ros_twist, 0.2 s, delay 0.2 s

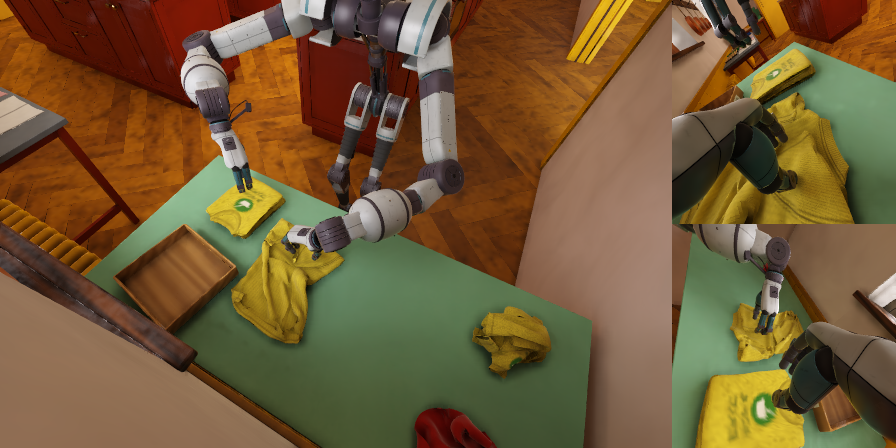R 699 -142 178, 1 0 -100, 64 77 1, 40, tips 21 28 154, 30 88 154, 6 88 154. L 764 129 28, 0 0 -100, 0 100 0, 55, tips 21 -20 153, 30 -95 155, 6 -96 154. Base. Camera 1206 466 974, -51 -26 -82, -48 88 2

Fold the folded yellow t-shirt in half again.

right_twist: {linear: {x: 0.000, y: 0.000, z: 0.000}, angular: {x: 0.00, y: 0.00, z: 0.00}}
right_gripper: {position: 0.040}
right_thumb: {thumb_x: 0.000, thumb_y: 0.000, thumb_z: 0.000}
right_index: {index_x: 0.000, index_y: 0.000, index_z: 0.000}
right_middle: {middle_x: 0.000, middle_y: 0.000, middle_z: 0.000}
left_twist: {linear: {x: -0.002, y: 0.005, z: 0.001}, angular: {x: 0.00, y: 0.00, z: 0.00}}
left_gripper: {position: 0.051}
left_thumb: {thumb_x: -0.002, thumb_y: -0.016, thumb_z: 0.000}
left_index: {index_x: 0.000, index_y: 0.019, index_z: 0.000}
left_middle: {middle_x: 0.000, middle_y: 0.015, middle_z: 0.000}
cmd_vel: {linear: {x: 0.000, y: 0.000}, angular: {z: 0.00}}
